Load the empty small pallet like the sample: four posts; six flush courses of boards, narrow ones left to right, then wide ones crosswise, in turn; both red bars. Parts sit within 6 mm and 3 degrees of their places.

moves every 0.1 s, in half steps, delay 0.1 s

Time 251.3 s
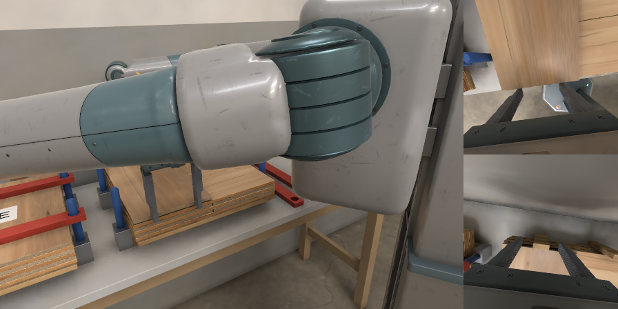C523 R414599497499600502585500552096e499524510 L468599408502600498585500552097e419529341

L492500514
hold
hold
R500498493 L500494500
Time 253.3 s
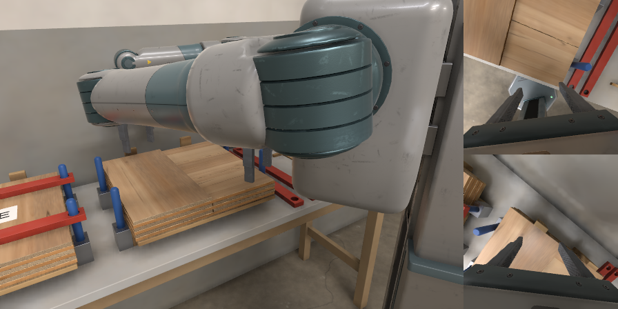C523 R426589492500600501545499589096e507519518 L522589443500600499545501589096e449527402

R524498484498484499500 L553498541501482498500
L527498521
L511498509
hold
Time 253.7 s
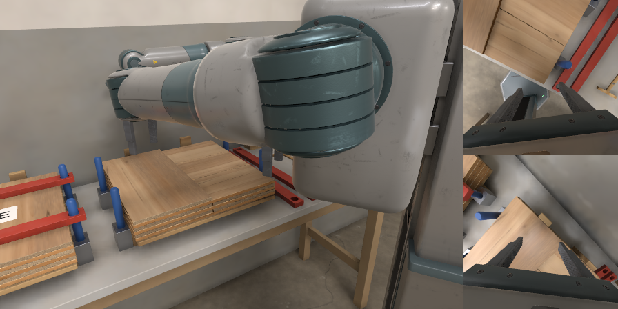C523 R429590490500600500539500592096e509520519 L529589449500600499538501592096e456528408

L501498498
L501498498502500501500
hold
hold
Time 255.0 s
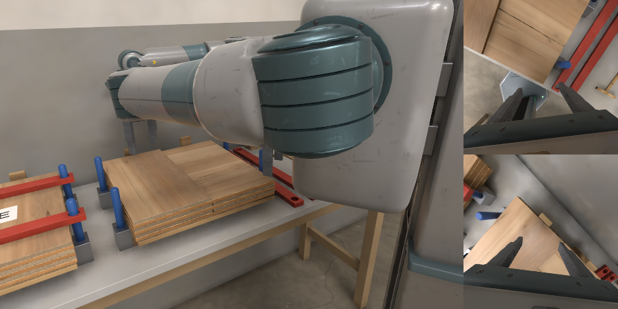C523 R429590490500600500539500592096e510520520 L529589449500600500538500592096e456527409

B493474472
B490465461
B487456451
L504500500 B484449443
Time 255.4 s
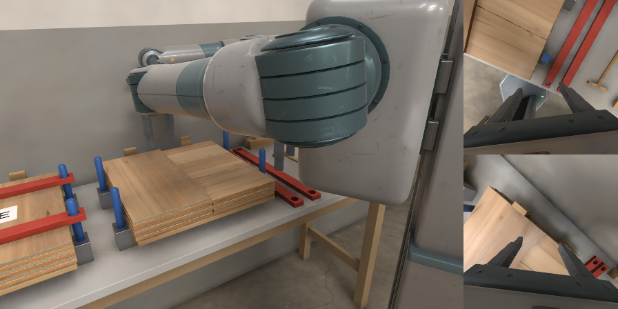C523 R448590511500600500547500588096e536520536 L544589461500600500547500588096e471527431

B482443436
R502496497 B480440431
B479438428
B479437428
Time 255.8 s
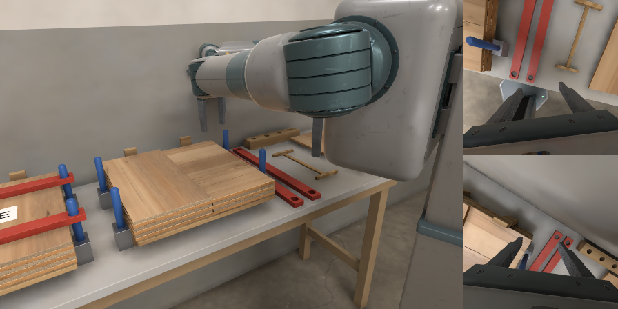C523 R496590550500600500563500577096e588520557 L580589482500600500563500578096e504527468

B480438430
B481442433
B483447438
B485453446
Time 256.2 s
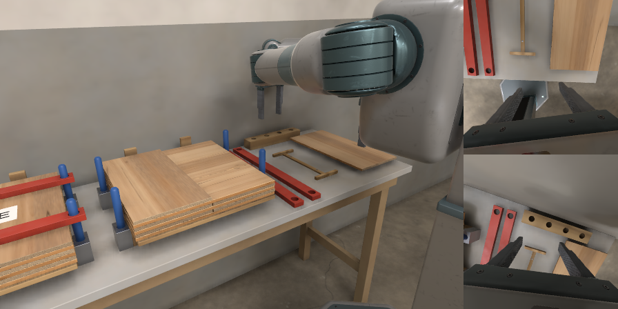C523 R553590580500600500578500563096e643520567 L622589496500600500578500563096e542527497

B488460455
B491470465
B495480476
R495498497501498498500 B498490488
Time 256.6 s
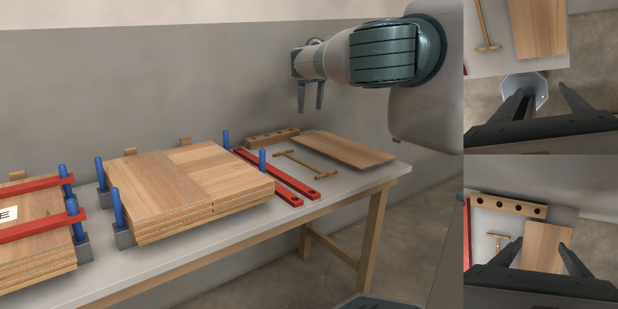C523 R590589591499600500585501552096e673520568 L648589499500600500585500553096e565527509

hold
hold
L499498497
hold
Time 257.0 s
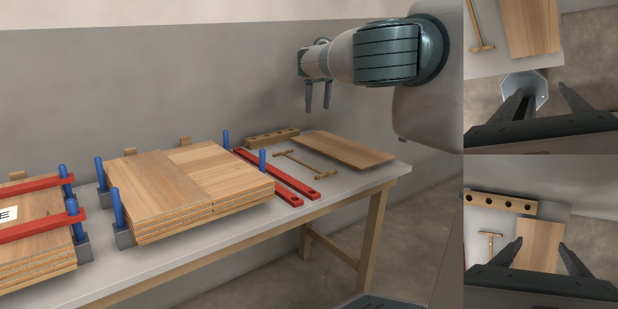C523 R592589592500600500585500552096e674520568 L649589500500600500585500552096e566527510

hold
hold
hold
hold
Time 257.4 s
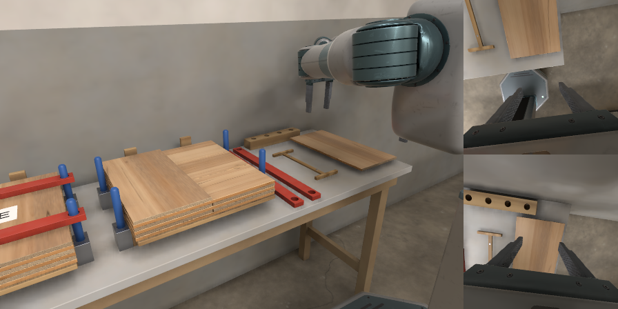C523 R594589592500600500585500552096e675520568 L650589500500600500585500552096e567527510

L499498497
hold
hold
hold
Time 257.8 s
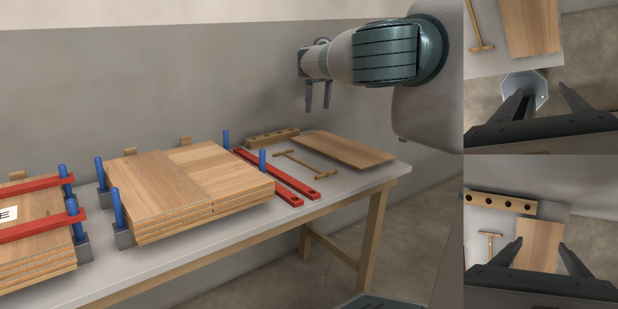C523 R593589592500600500585500552096e675520568 L650589500500600500585500552096e567527510

hold
R501510494 L495508501
R504526489 L492516505
R508556479 L490524508
R509578473 L489526510
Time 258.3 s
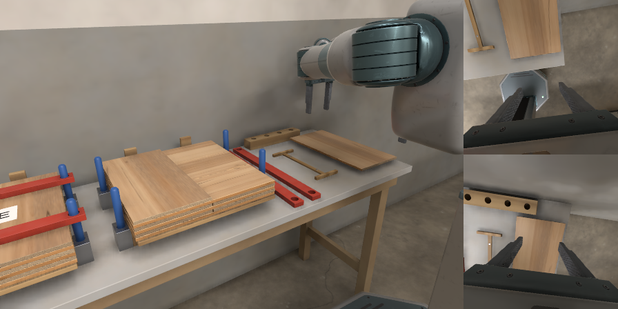C523 R594592591500600500585500552096e675522568 L649591500500600500585500552096e565529510

R512596468500502500500 L489528510
R512602468 L489528510
R510596471 L489528510
R505584480 L488528512
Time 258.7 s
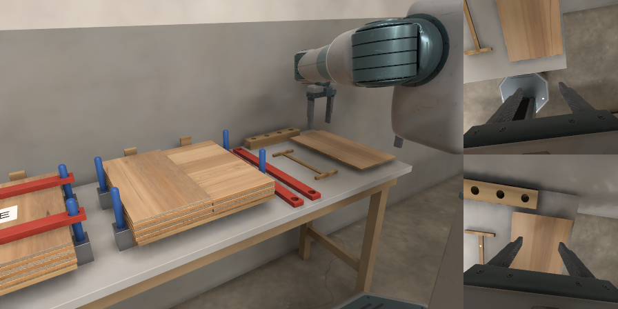C523 R596609587500600500586500551096e677531567 L648596503500600500585500552096e563531509

R503566488 L489526510
R502550492 L489526510
R500528496 L489528510
R504514493 L489528510
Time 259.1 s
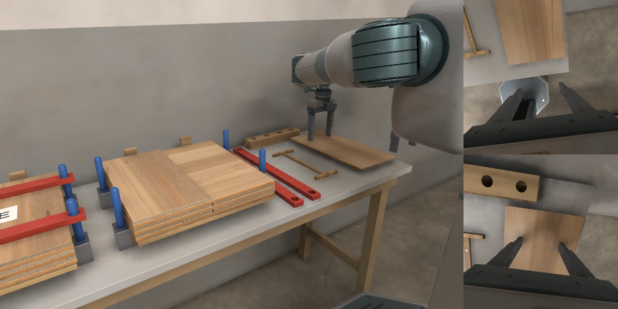C523 R596620585500600500586500551095e677536566 L646601505500600500585500552096e561534508

R509514485 L488528512
R515514474 L489528514
R519514467 L489528514
R521512468 L490528513
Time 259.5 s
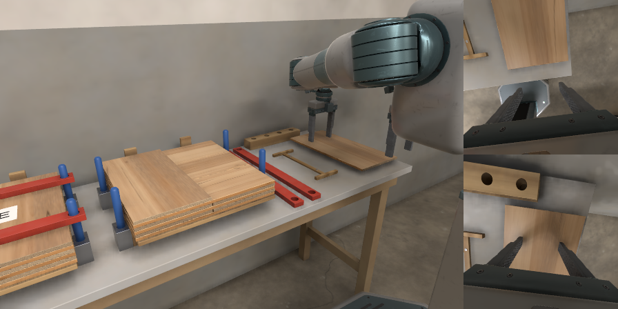C523 R597620583500600500586500551095e680536566 L644607507500600500585500552096e559537507

R516510477 L489528510
R511506486 L489528510
R504496493 L489528510
R501486498 L493528508
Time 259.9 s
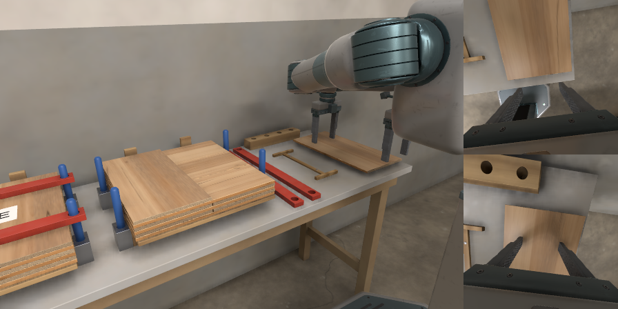C523 R599620579500600500586500551095e682536566 L642612509500600500585500552096e558539506

R486482520 L495528504
R471480545 L498526499
R455486568 L499518497
R448494583
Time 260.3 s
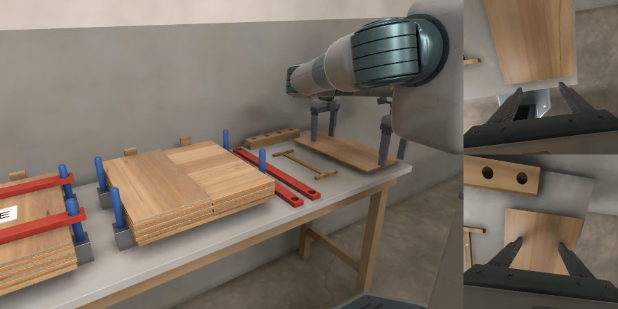C523 R597618584500600500586500551096e677535566 L642617510500600500585500552096e558542506

R448498583
R452498576
R464498557 L499498497
R474496540
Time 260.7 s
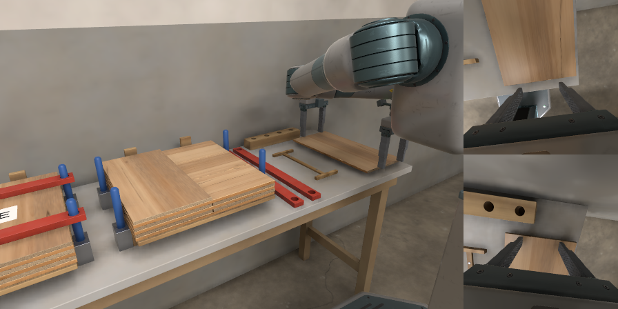C523 R588618599501600499586500551096e663534565 L642618510500600500585500552096e558542506

R486496520
R493496508
hold
hold
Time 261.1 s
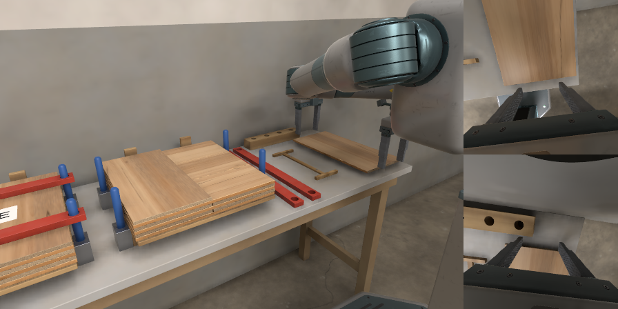C523 R586618603500600500586500551096e660534565 L642618510500600500585500552096e558542506

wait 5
R501498498
hold
hold
hold
R501510498 L499510497
R502520497 L499522497
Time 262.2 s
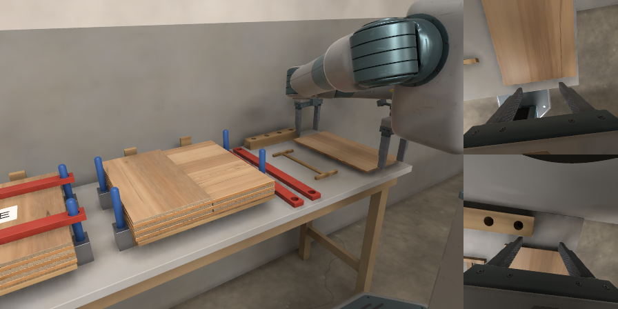C523 R586618603500600500586500551096e660535565 L642618510500600500585500552096e558542505

R501524494 L497524501
R502516492 L497518505
R505508487 L495508509
R507502484 L494502510
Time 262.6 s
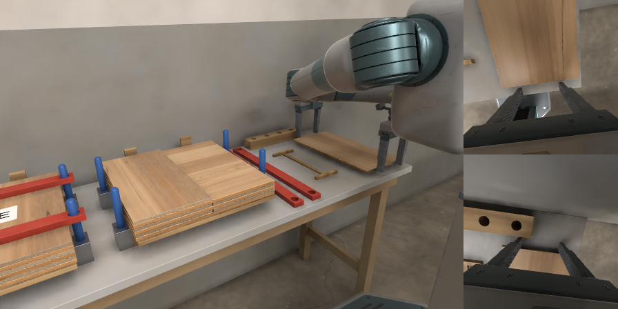C523 R586622602500600500586500551096e661536564 L641622511500600500585500552096e558544505

R512498479 L489498514
R513498475 L486498520
R513498475 L486498520
R511500474497500498500 L485498521
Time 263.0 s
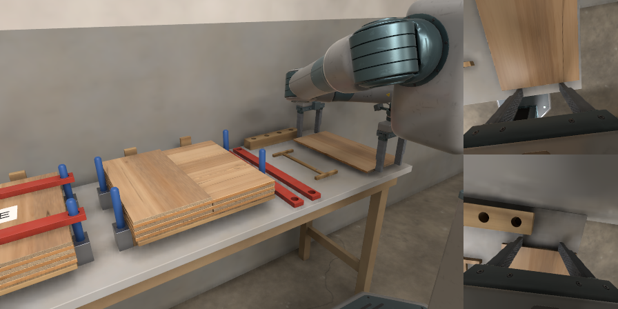C523 R587621601499600502586500552096e664536565 L641622512501600497586500552096e557545505

hold
hold
hold
R509490477 L482484522
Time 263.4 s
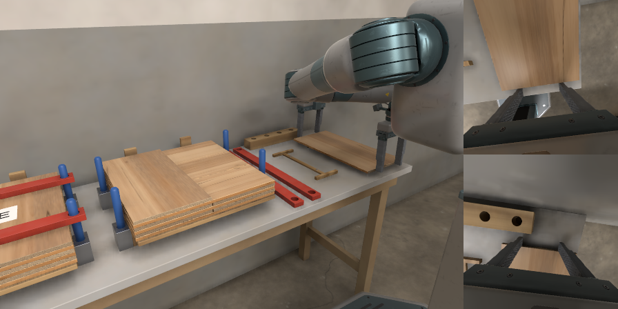C523 R587621601498600503586500552096e665536565 L641622512502600496586500552096e556545504

R509472477 L482466522
R509442477 L482434522
R510416476 L484408523
R510394476 L484386523
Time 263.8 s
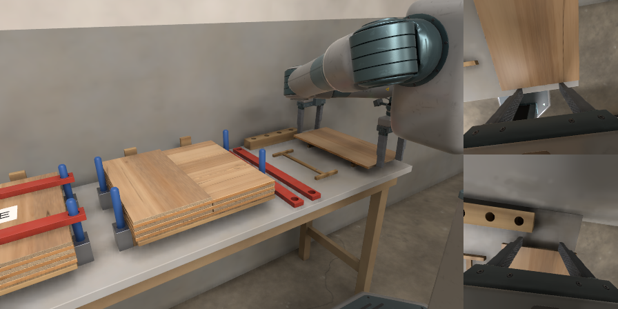C523 R587613601498600504586500552096e666532566 L641613512502600496586500552096e556540506

R510382476 L480378518
R512388477491504495500 L460382509509504505500
R512402477490512497500 L436396494509512505500
R513426475490520497500 L407420480510520503500
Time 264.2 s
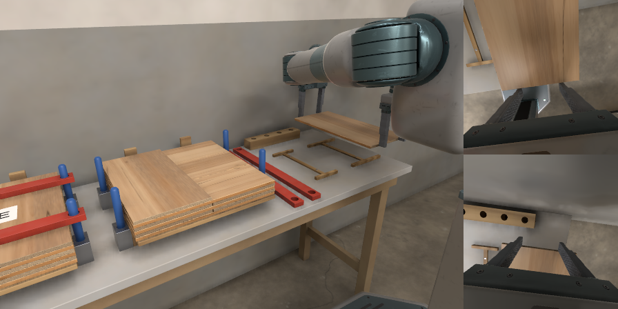C523 R588593601498600504587500548096e668522568 L638594510502600496587500549096e552529508

R515448471490528497500 L386442472510526503500
R517462468490532497500 L375456468510530503500
R519470465490534497500 L371462470510532503500
R517470459490532497500 L377464476510532503500
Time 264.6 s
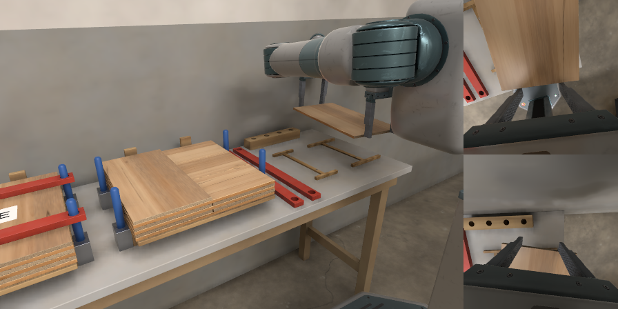C523 R589585600498600504596500529096e671518568 L620586501502600496596500529096e535523503

R515474455490530497500 L387468482510530503500
R509478457489524498500 L412472492510524503500
R506486459489518498500 L434480501511518502500
R503492464489510498500 L462486512511510502500
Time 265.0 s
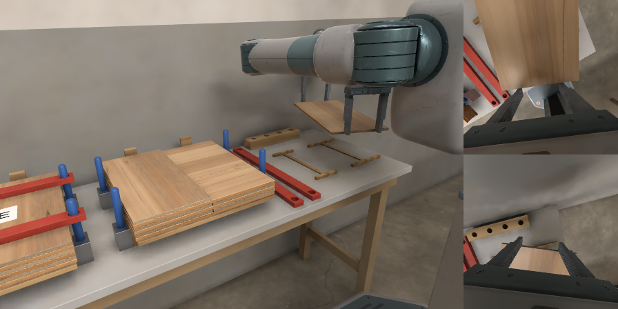C523 R591581598499600505599500512096e673516569 L604582495501600496599500512096e520520497

hold
hold
hold
hold
B501506505
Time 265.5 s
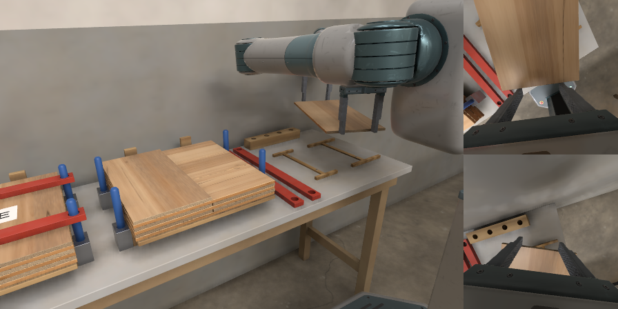C523 R592581598499600505600500510096e673516569 L602582494501600495600500510096e518520495

B502517514
B503530524
B503541534
B504550542
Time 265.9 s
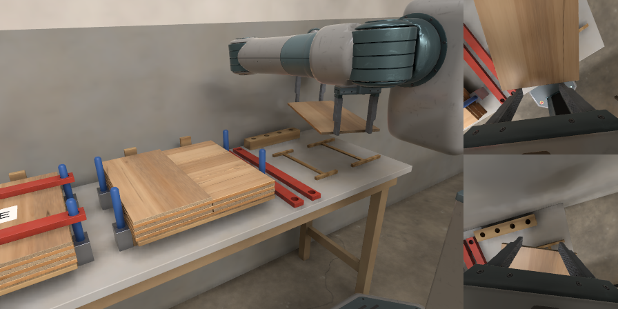C523 R576581593499600504599501515096e653516566 L591582490500600495599500515096e502520483

B505557548
B505562552
B504565554
B504565555
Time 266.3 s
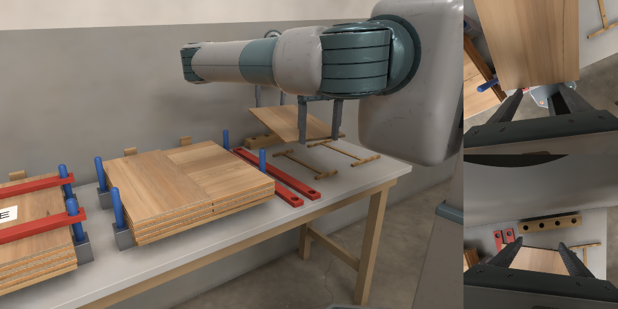C523 R527581571499600504596500529096e607516556 L557582471501600495596500529096e471520451

B504563554
B504558550
B504552543
B504543536
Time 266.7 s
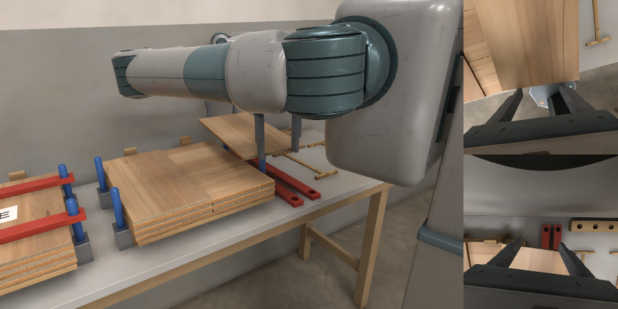C523 R481581540498600504590500544096e564516539 L526582446502600496590500544096e445520415

B503532527
B502520518
hold
hold
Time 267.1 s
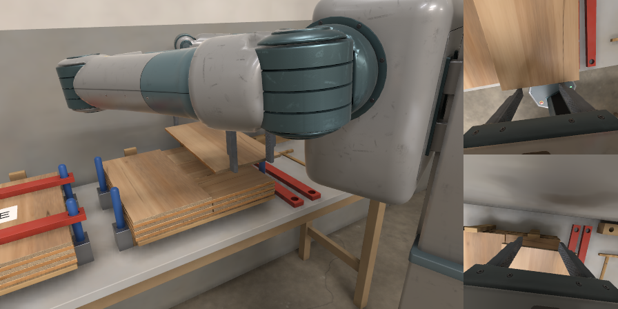C523 R461581523498600504587500550096e548516531 L513582433503600497587499550096e436520400

hold
hold
hold
hold
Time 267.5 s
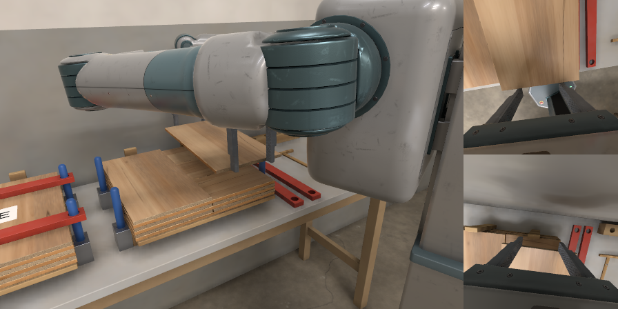C523 R463581525498600504587500550096e549516531 L514582435502600496587500550096e437520401

hold
hold
hold
hold
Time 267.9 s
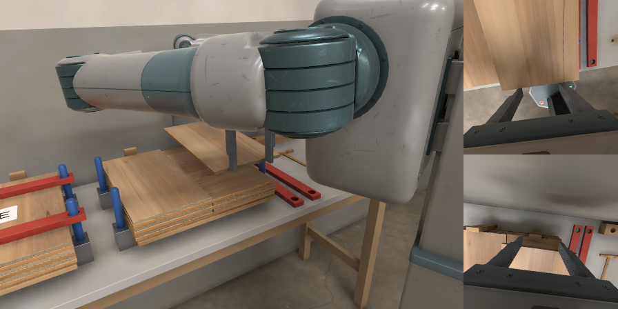C523 R462581525498600504587500550096e548516531 L514582434502600496587500550096e437520401

hold
R499502467491498495500 L483496518509496505500
R489508463491496495500 L478502517
R484528465 L477522514509494505500
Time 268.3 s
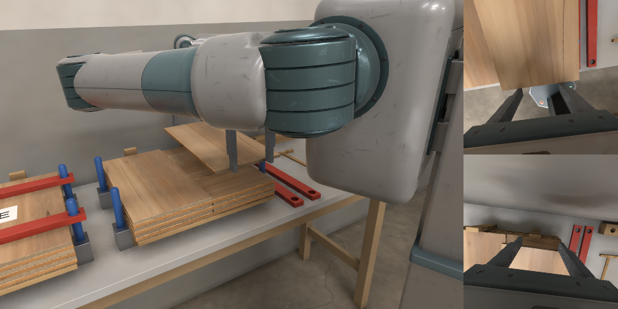C523 R461581524497600504587500550096e547516531 L514582434502600496586500550096e436520400

R486550468491496495500 L480544514
R496568475 L487562513
R504572481493498496500 L495566513
R509560485 L497556512509498505500
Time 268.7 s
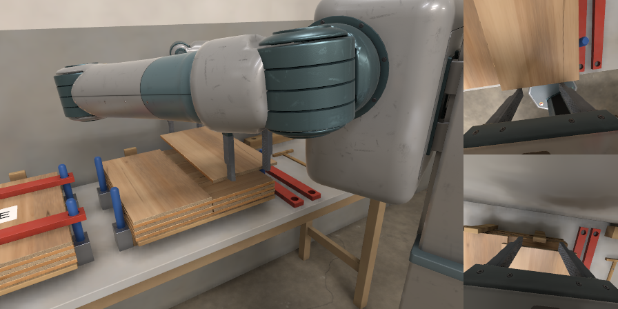C523 R458590523498600503585500552096e545521529 L512590434502600496585500552097e436528398

R509546485 L496540511
R502528485 L490524513
R497518486 L485516514
R495510488 L484508516
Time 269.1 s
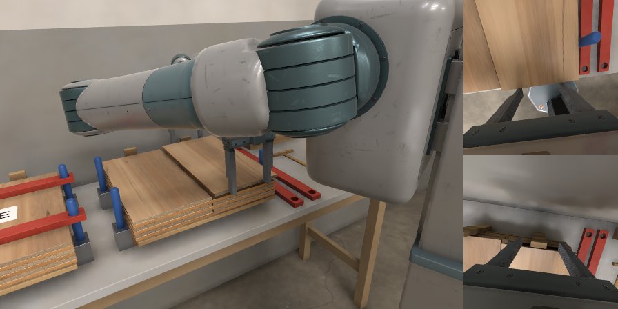C523 R458598523498600502585501552096e544525528 L512598435502600497585500552096e436532397

R499508486 L486504512
hold
hold
hold
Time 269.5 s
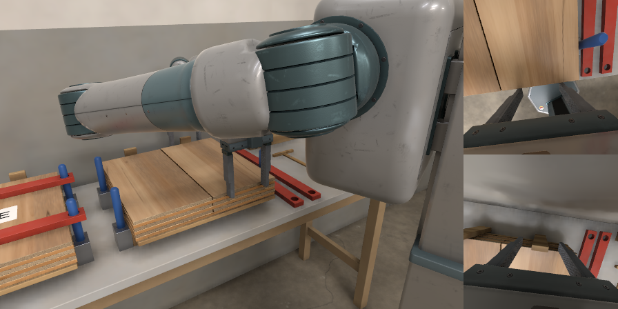C523 R457599524498600502585500552096e543525528 L511599435502600498585500552096e436533397

R499496495 L500496500
R493492503 L505492491
R491470507 L507470488
R495444509 L505444487
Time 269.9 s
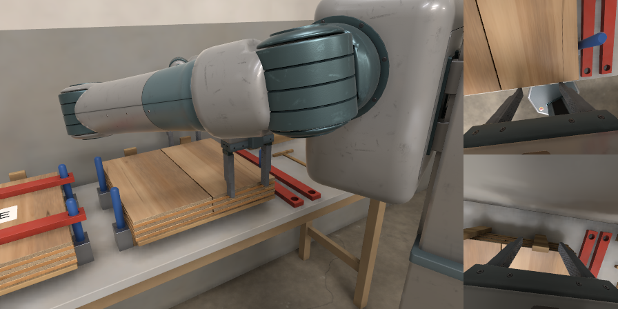C523 R456598524499600500585500552096e542525527 L512598434501600499585500553096e436532397

R498412503 L501412494e490434506
R510396499500500500460 L491396495500500500532e488416500
R546414493500500500460 L456406495e469424465
R587448487501502498460 L416432492
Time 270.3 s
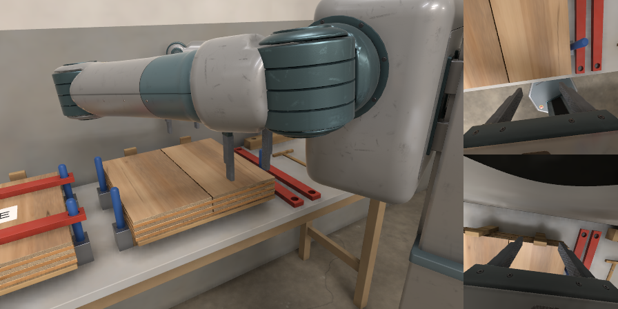C523 R458583525499600500585501552063e544517529 L510582434500600500585500552127e434519397

R617480483 L387458491
R625494481498502499500 L375470491
R630500482498502499500 L373474490
R631502480498504499500 L372476492
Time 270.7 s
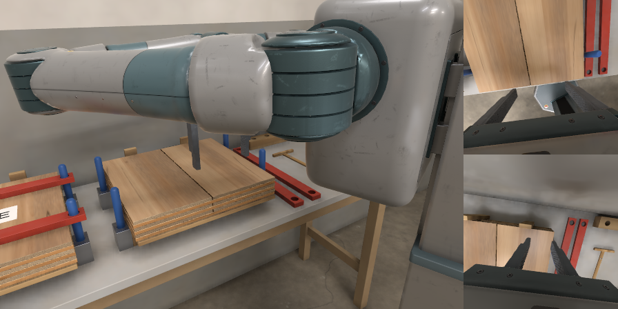C523 R479580523499600501586500551054e563517537 L489576432501600500585499553128e424515378

R631504480 L372476492
R631504480e608498522 L372476492
R625504481499502497500 L372476492
R612502483 L372476492
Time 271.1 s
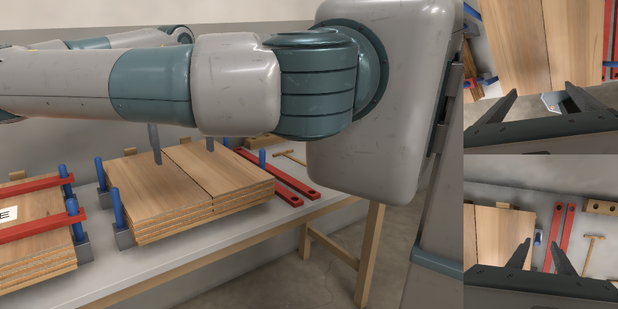C523 R501581520499600501587500550054e583517542 L467572431501600500585499552128e419513361

R590502486498502499500 L373478490
R563502488 L372476492
R535500493 L372476492
L372476492
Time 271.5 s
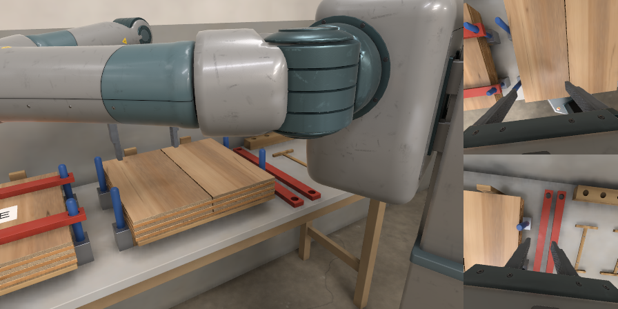C523 R514582518499600500587501549054e595517543 L444568430501600500585499552128e418511350

R504498498 L372476492
L372476492
L380476491
L391478491
